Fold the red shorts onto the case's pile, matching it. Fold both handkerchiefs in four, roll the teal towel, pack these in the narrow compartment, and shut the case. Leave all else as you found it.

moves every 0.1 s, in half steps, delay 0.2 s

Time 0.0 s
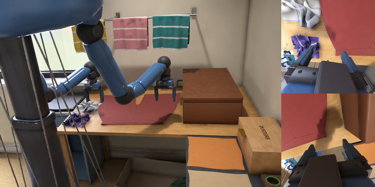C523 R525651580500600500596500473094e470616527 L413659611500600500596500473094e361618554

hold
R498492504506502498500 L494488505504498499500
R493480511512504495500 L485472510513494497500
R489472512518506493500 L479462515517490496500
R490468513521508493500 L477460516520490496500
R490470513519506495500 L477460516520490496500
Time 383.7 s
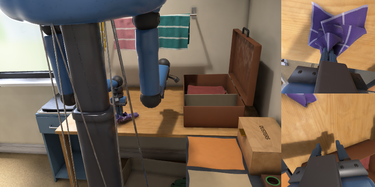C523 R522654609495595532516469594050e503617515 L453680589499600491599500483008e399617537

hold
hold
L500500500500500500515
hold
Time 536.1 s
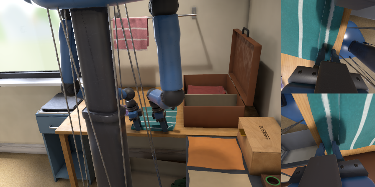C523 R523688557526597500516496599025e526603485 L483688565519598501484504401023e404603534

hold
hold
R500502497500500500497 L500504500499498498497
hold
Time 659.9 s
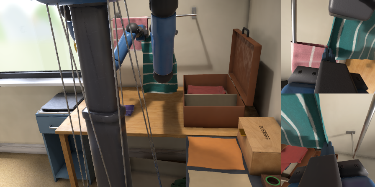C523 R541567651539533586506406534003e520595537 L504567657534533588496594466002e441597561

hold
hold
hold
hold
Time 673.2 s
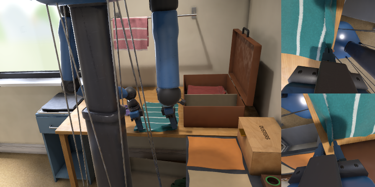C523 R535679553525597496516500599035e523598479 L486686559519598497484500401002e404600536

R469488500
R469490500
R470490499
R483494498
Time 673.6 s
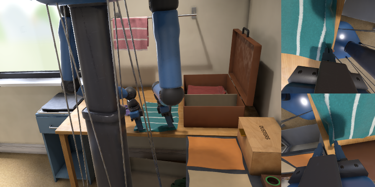C523 R529677553526597496516500599039e526598479 L486686559519598497484500401002e404600536

R494498499
hold
hold
hold
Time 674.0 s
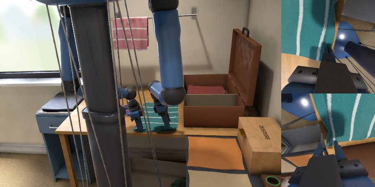C523 R526676552526597496516500599039e527598479 L486686559519598497484500401002e404600536

hold
hold
hold
R496508493509500498503
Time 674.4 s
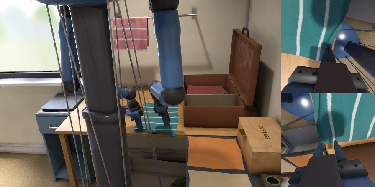C523 R526676552525597496516500599039e527598479 L486686559519598497484500401002e404600536

R493518485516500497504
R491522479520498496500
R491522479520498496505
R491522479520500499500
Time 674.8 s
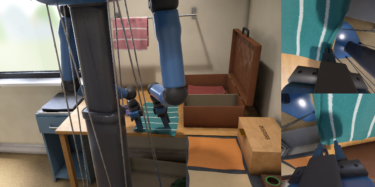C523 R525678550527596503516492598039e531597474 L486686559519598497484500401002e404600536

R492522484519500497500
R495524491513500497500
R497524497507500499500
R499524498506500501500
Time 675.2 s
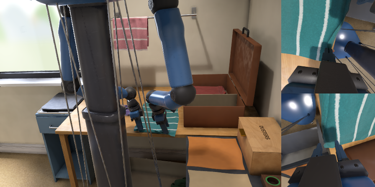C523 R523683546529594517515478596044e537595471 L486686559519598497484500401002e404600536

R500522500
R500516500
R500508500
R500504500502500499500
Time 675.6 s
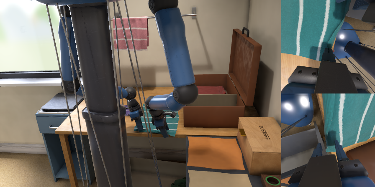C523 R523689546529593520515474595044e538595472 L486686559519598497484500401002e404600536

R500504500500500500497
R500502503
R501500504496500501500
R501498504
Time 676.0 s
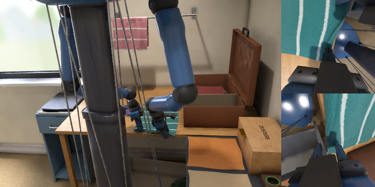C523 R523689546529593521515474595044e537595472 L486686559519598497484500401002e404600536

R501498504494500499497
R501498504493500501500
R501500504493500501497
R501498504493500501500
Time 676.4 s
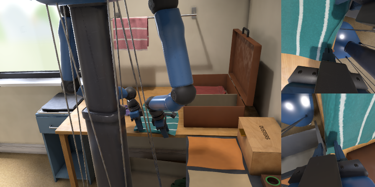C523 R523689547529594517515478596038e535596474 L486686559519598497484500401002e404600536

R501498504493500501497
R501500504493500501500
R500500503491500502497
R500498503491500502500
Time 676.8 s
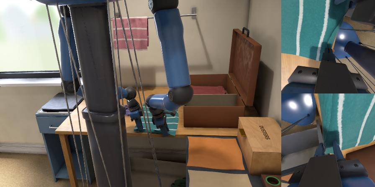C523 R523689548528595512515483597032e533597475 L486686559519598497484500401002e404600536

R501498504491500502497
R501500504491500502500
R503500503490500500497
R501498504490500500500
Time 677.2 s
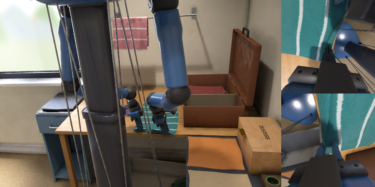C523 R523688549527596506515489598026e530598477 L486686559519598497484500401002e404600536

R500500503491500502497
R500500503493500501500
R500500500494500499497
R501500502
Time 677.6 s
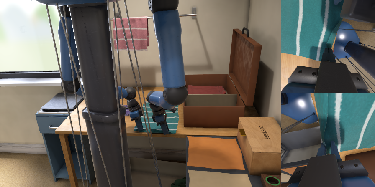C523 R523688550526597500515496599020e528599480 L486686559519598497484500401002e404600536

R501500502498500501497
R500498503496500501500
R500498503497500500497
hold
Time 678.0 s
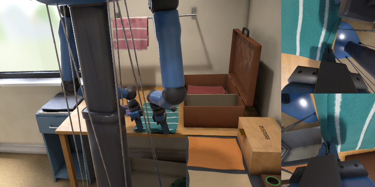C523 R523688550526597497515499599014e527599482 L486686559519598497484500401002e404600536

R500498500500500500497
hold
R502500499500500500497
hold
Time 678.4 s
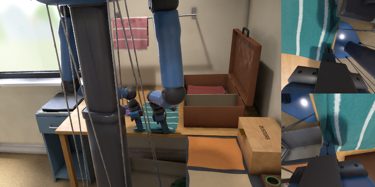C523 R523688550526597496515500599007e527599482 L486686559519598497484500401002e404600536

R500500500
hold
hold
R500494500496500501500 L500496500496500501500
R500486500491500502500 L500492500491500502500
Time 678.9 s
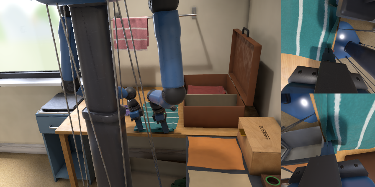C523 R523688550526597496515500599002e527599482 L486686559519598497484500401002e404600536

R500482500488500502500 L501490502488500502500
R500482500487500503500 L500490500488500502500
R498482501484502503500 L498490501487500503500
R500484503483502501500 L500492503484500503500
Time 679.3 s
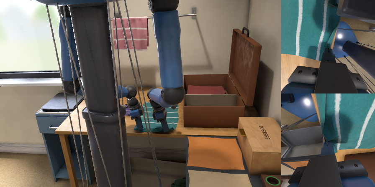C523 R523685550525596490515507599002e526600484 L486684559518598490484493401002e406600535

R502488509480500504500 L502494506480500504500
R502490514475500505500 L502494509475500505500
R504492520470500504500 L502494512471500506500
R504494523467500504500 L502496514468500506500
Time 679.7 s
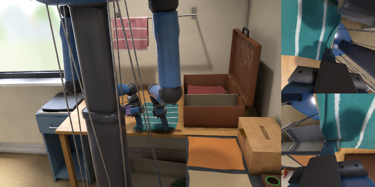C523 R523682551522595476516521597002e523601493 L486682560516596477485479403002e412601536

R504496523468500506500 L503496516468500506500
R504496523471500506500 L503498513468500506500
R504500523473500505500 L503500513471500506500
R504504523477500504500 L502502514475500505500
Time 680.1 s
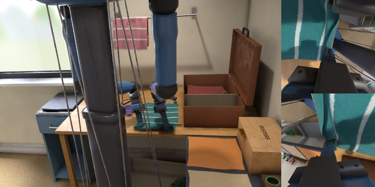C523 R524681557518586452514546588002e521601511 L487682563512587452486454412002e423602543

R504508523480500504500 L503506516478500505500
R504510523481500503500 L503508516480502504500
R504512523483500501500 L503508516480502504500
R504512523484500503500 L501508517480500504500
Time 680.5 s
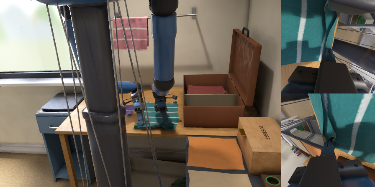C523 R525682561516578439513559580002e520598529 L487683566510578439488440421002e432600553

R503508513488500502500 L502504512487500503500
L501500504496500501500
hold
hold
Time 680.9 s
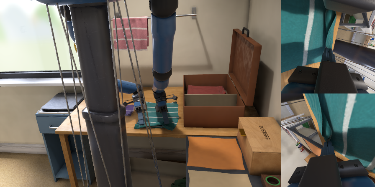C523 R526684566515571432512567573002e520592543 L488684569508570429489430429002e439598561

L499500498
R500500500
hold
R500500503500500500513 L501500502500500500513
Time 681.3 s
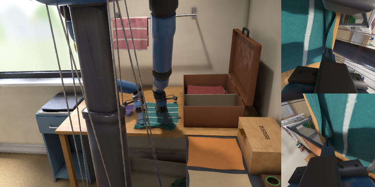C523 R526684565516572432512567573002e520593542 L488684568508571430488431429002e438598561

R500498503501500502500 L500500503502500499500
R500496503503498500519 L501498504504498499519
R501496502504498499500 L500496503
R501494502503500500507 L500496503503500500526
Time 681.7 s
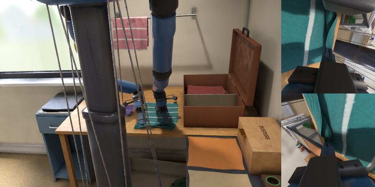C523 R526684566515572433512566574017e520593542 L488684569508571430488431428002e438598560

R500494503503500500500 L500496503
R499496506503500500500 L501494504503500500500
R503494513506500498500 L503494516507500499500
R505492522509500498500 L503494526512500498500
